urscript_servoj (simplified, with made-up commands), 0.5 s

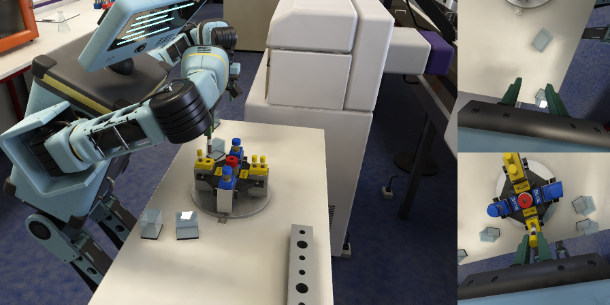R joints 142 10 -87 108 115 -90 102, 348 28 218, -1 -1 -100, -6 -100 1, 15. L joints 153 77 -102 135 112 -101 -31, 330 327 196, 0 -1 -100, -100 1 0, 48. Torso joints 398. Base. Camera 575 -911 727, -15 84 -52, 98 18 1
right: servoj([2.4699, 0.1720, -1.5169, 1.8837, 2.0115, -1.5655, 1.7766])
right: rq_move(220)
left: servoj([2.6790, 1.3475, -1.7780, 2.3525, 1.9633, -1.7570, -0.5472])
left: rq_move(144)
set_torso([0.398])
set_base([0.000, 0.000, 0.0000])

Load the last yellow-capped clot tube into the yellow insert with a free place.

right: servoj([2.4479, 0.1622, -1.5481, 1.9137, 1.9778, -1.5218, 1.8012])
right: rq_move(233)
left: servoj([2.6815, 1.3474, -1.7758, 2.3515, 1.9659, -1.7588, -0.5468])
